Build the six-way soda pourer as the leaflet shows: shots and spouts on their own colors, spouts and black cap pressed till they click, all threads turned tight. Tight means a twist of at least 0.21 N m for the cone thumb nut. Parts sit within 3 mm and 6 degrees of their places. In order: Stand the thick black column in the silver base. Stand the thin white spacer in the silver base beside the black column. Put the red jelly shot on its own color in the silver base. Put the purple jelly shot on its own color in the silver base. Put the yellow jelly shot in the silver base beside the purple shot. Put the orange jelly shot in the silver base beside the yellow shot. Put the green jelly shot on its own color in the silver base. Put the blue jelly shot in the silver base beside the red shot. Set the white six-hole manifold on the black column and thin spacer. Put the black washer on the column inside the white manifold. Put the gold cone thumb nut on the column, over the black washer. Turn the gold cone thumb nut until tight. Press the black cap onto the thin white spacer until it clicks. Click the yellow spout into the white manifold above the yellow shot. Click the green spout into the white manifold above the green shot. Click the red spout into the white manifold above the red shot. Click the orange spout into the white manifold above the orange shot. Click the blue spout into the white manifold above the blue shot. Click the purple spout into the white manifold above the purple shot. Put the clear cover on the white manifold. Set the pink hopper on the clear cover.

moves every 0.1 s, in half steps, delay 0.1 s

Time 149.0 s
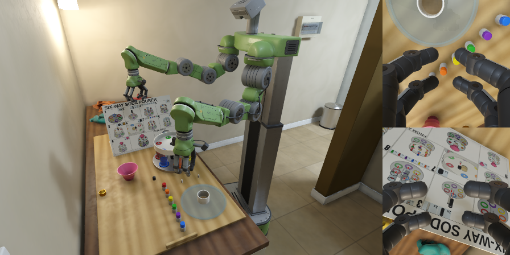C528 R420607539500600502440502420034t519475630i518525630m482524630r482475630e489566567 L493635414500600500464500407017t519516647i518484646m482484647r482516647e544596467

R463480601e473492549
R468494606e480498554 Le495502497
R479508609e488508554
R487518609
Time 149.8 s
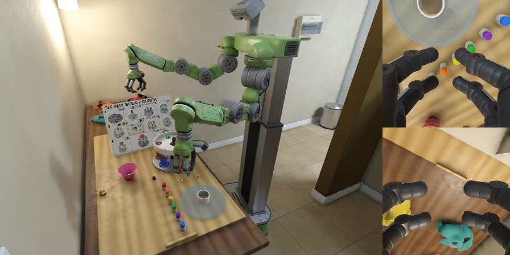C528 R410610584500600501440500420034t519475630i518525630m482524630r482475630e484569591 L493635414500600500464500407017t519516647i518484646m482484647r482516647e544595467

R528534603
R534536602
R540534599
R544534596
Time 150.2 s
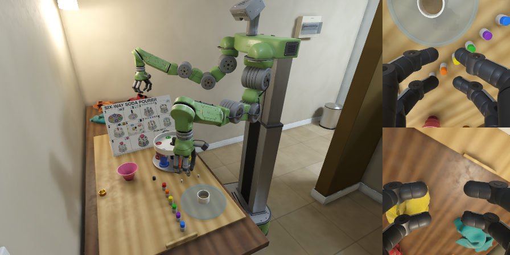C528 R417619608499600501440500420034t519475630i518525630m482524630r482475630e492580604 L493635414500600500464500407017t519516647i518484646m482484647r482516647e544596467

R549534593500500498500
R551534591
R555536591
R559536590
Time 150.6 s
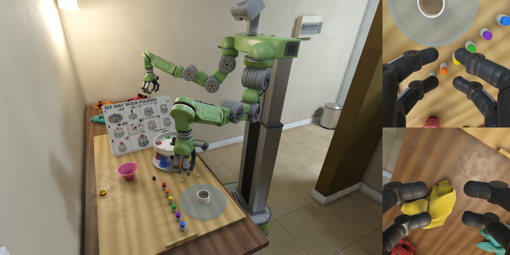C528 R427625626500600500440500420034t519475630i518525630m482524630r482475630e498585611 L493635414500600500464500407017t519516647i518484646m482484647r482516647e544596467

R560534586
R559532578
R550526563
R537518545
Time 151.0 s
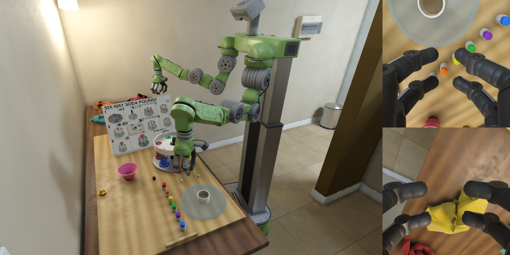C528 R439633644500600500440500420034t519475630i518525630m482524630r482475630e508592618 L493635414500600500464500407017t519516647i518484646m482484647r482516647e544596467

R522508525
R507502507500500500500
R502500500
hold
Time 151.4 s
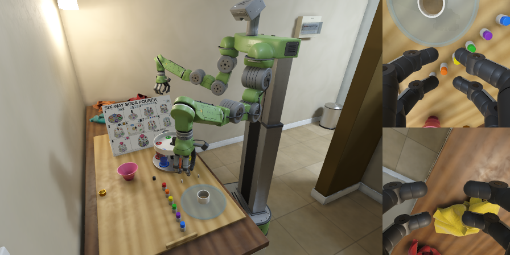C528 R442635648500600500440500420034t519475630i518525630m482524630r482475630e511594620 L493635414500600500464500407017t519516647i518484646m482484647r482516647e544596467

B500500499
B501502493
B501506481
B502511467
